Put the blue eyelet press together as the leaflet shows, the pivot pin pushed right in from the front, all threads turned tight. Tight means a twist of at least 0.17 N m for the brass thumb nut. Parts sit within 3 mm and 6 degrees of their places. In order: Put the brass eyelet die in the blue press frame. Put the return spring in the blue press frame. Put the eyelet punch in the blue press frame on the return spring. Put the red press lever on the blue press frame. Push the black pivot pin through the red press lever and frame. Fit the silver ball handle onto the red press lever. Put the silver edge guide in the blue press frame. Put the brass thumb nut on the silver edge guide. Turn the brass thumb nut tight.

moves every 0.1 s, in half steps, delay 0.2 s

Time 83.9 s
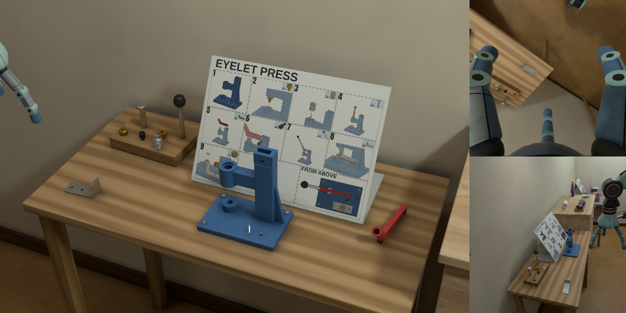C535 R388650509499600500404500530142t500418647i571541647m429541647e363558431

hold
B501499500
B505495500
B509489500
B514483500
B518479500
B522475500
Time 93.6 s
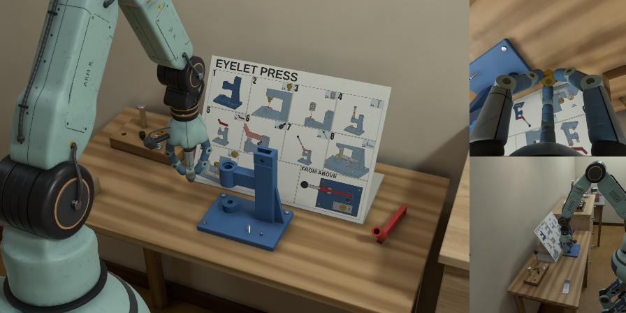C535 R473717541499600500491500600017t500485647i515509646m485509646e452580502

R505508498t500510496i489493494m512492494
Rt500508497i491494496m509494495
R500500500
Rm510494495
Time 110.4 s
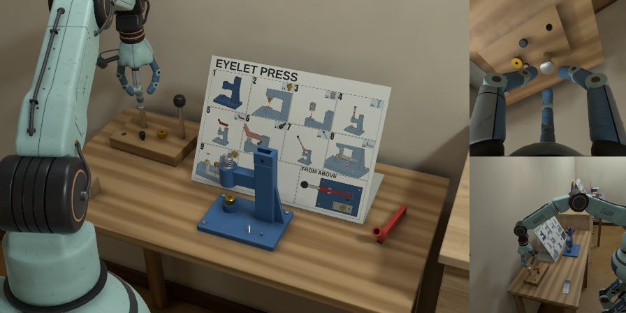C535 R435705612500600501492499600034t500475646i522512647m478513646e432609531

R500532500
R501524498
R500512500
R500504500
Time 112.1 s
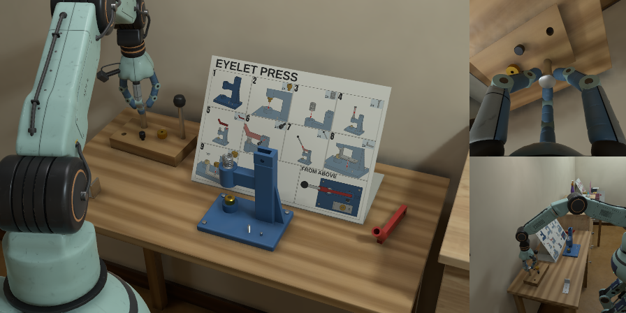C535 R435713612500600501492499600021t500481647i515509647m483510647e432612533

R500456500499500502500m514493493
R501446498
R508430491
R515418478
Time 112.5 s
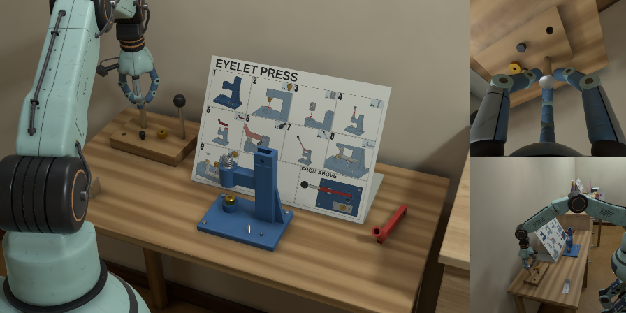C535 R435706612499600500492500600020t500482646i515509647m483510646e432608531

R530416459
R542428441498498499500
R551442430
R555452423
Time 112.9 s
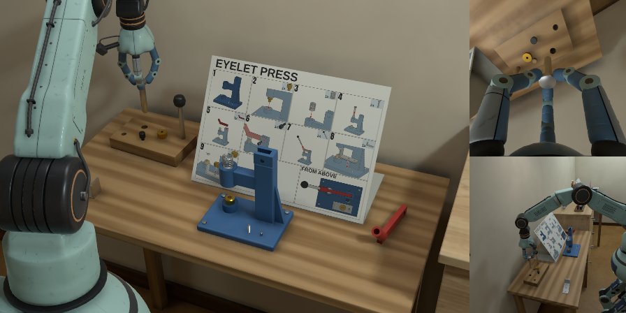C535 R440689605499600501492499600020t500482646i515509647m483510646e434594522

R555456423
R555456423
R556456421
R557456420
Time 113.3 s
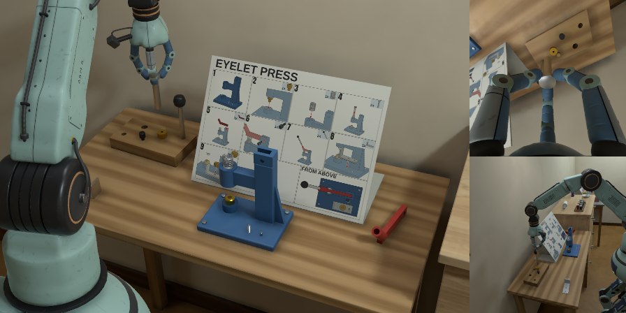C535 R451679589499600501491499600020t500482646i515509647m483510646e438580508

R556456421
R558458422
R559460421499500497500
R557464420
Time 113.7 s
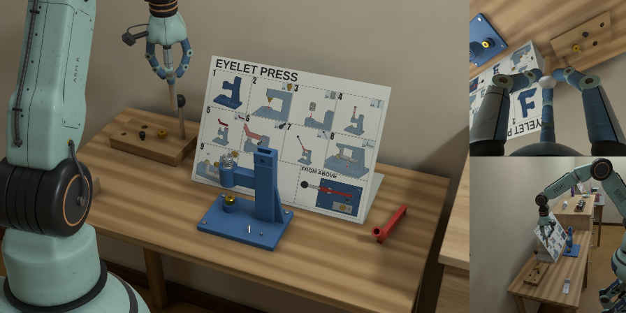C535 R464669572499600501491499600020t500482646i515509647m483510646e440571494

R558468418
R558472418
R562482415
R559496416
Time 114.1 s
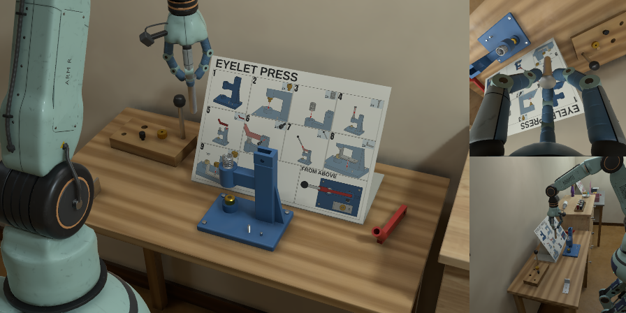C535 R476662554500600501491499600020t500482646i515509647m483510646e439564481

R555514423
R547534433499500497500
R533546454
R516546477
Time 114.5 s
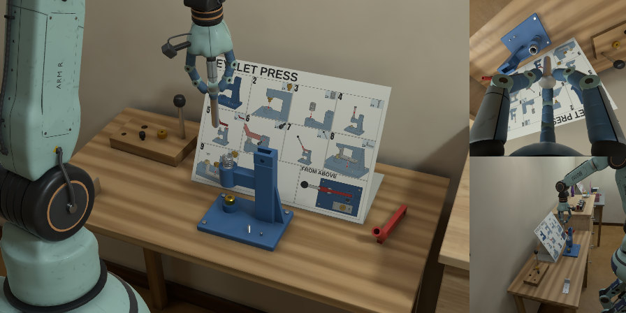C535 R489663537500600501491499600020t500482646i515509647m483510646e440562474

R506536494
R500520500
R500506500
R500502500
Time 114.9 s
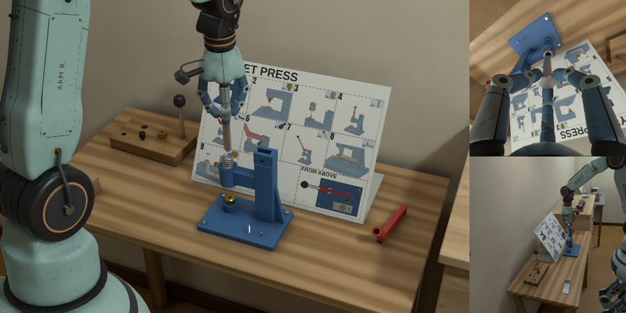C535 R492672532501600501491499600020t500482646i515509647m483510646e442563476

hold
hold
R499504502499502502500
R499510502500502504500
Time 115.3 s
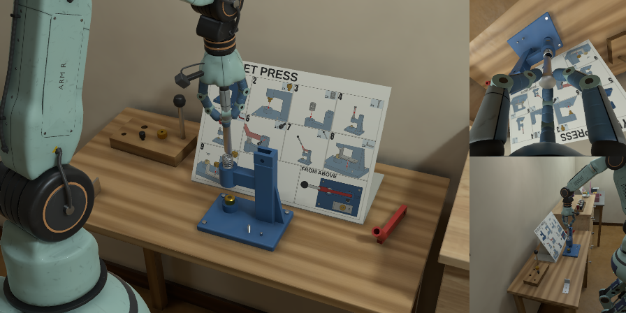C535 R492672532501600501491499600020t500482646i515509647m483510646e442563476

R499518502
R500522500
R500530500
R500536500
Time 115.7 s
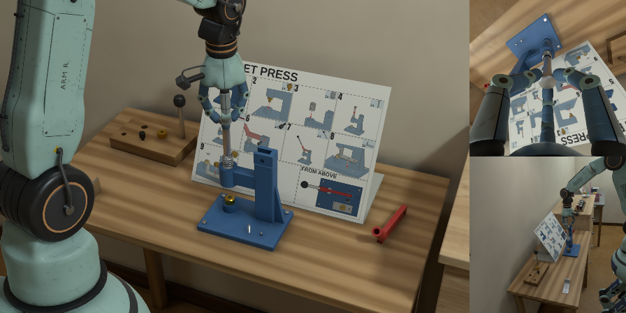C535 R492675533499600501492499600020t500482646i515509647m483510646e444564478

R500540500
R500538500
R498540499
R500538500
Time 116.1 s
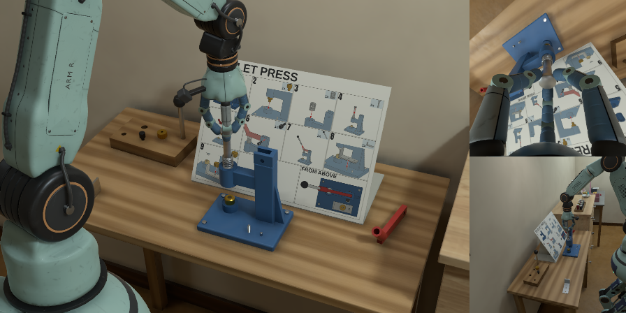C535 R492683533499600501492499600020t500482646i515509647m483510646e447567482

R500538500
R499536502
R497530501
R500518500i486492492m513494494
